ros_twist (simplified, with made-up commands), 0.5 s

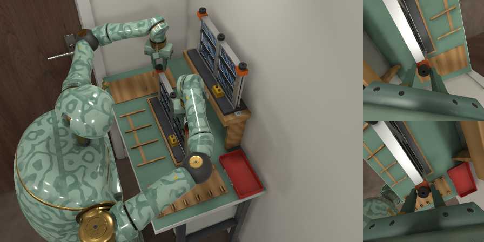R 463 117 218, 0 0 -100, 96 -28 0, 35. L 447 453 219, 0 0 -100, -82 57 0, 35. Base. Camera 176 -625 1259, 20 58 -79, 95 -32 1

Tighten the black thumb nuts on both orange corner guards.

right_twist: {linear: {x: 0.000, y: 0.001, z: 0.000}, angular: {x: 0.00, y: 0.00, z: 1.58}}
right_gripper: {position: 0.035}
left_twist: {linear: {x: 0.000, y: 0.000, z: -0.002}, angular: {x: 0.00, y: 0.00, z: 1.74}}
left_gripper: {position: 0.035}
cmd_vel: {linear: {x: 0.000, y: 0.000}, angular: {z: 0.000}}
